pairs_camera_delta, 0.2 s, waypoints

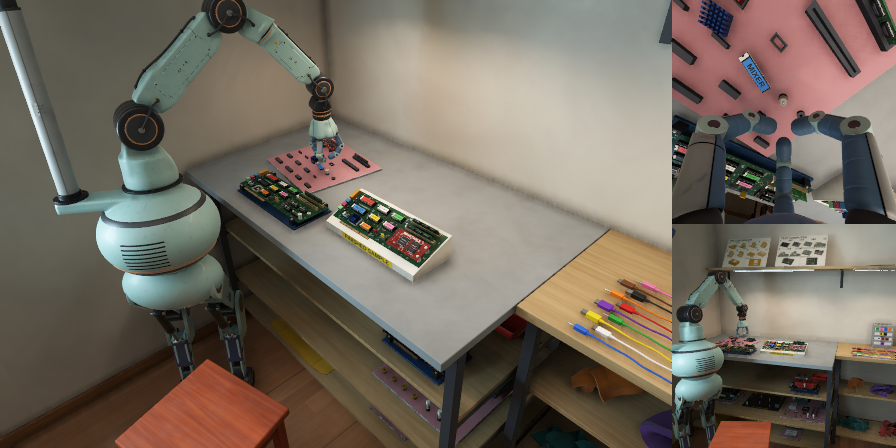R -35 -215 1650, 6 83 55, 70 36 -61, 18, tips 0 -17 133, 14 9 132, -15 8 132. Base. Camera 805, -6 -83 -55

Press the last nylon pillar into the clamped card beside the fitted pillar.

position x=+0 y=+4 z=+5 rotation rx=+0.0 ry=+0.1 rz=+0.0 grip=-1 thumb thumb_x=+0 thumb_y=+0 thumb_z=+0 index index_x=-1 index_y=+0 index_z=+0 middle middle_x=+0 middle_y=+0 middle_z=+0 | base forward=+0 left=+0 turn_left=+0.0
